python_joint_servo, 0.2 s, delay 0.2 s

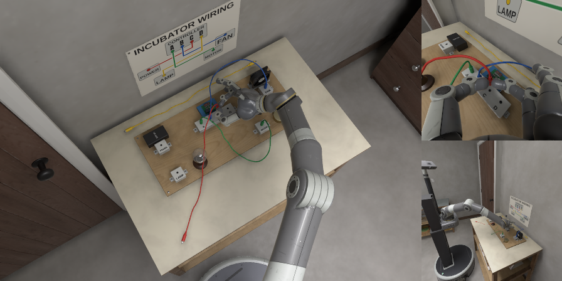R joints 58 62 22 66 25 69 -41, 724 -356 92, 65 52 -55, 63 -78 0, 4, tips 0 -18 158, 30 93 177, 0 9 161, -30 93 177. Torso joints 701. Base. Camera 225 46 1453, 28 -20 -94, -60 -80 0
arm.servo_j([1.014, 1.089, 0.392, 1.151, 0.445, 1.202, -0.722])
arm.gripper.move(0.004)
arm.move_thumb(0.000, -0.018, 0.158)
arm.move_index(0.030, 0.093, 0.177)
arm.move_middle(0.000, 0.009, 0.161)
arm.move_ring(-0.030, 0.093, 0.177)
torso.move(0.701)
base.move(0.000, 0.000, 0.000)

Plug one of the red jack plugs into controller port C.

arm.servo_j([1.011, 1.136, 0.378, 1.110, 0.425, 1.236, -0.716])
arm.gripper.move(0.000)
arm.move_thumb(0.000, -0.010, 0.154)
arm.move_index(0.030, 0.093, 0.176)
arm.move_middle(0.000, -0.002, 0.154)
